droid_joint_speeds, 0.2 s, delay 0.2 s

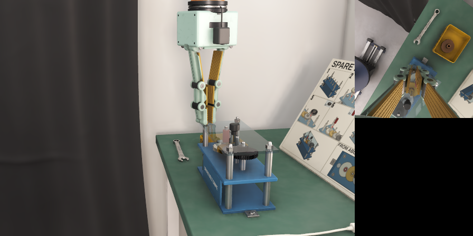R joints 40 48 85 0 47 -64, 708 -571 152, 0 0 -100, 40 -92 0, 12. Torso joints 202. Base. Camera -143 -348 370, 95 -17 -25, -18 -98 0

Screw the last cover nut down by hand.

[0.00, 0.00, 0.00, -0.01, -0.01, 1.56, 1.00, 0.000, 0.000, 0.000, 0.00]
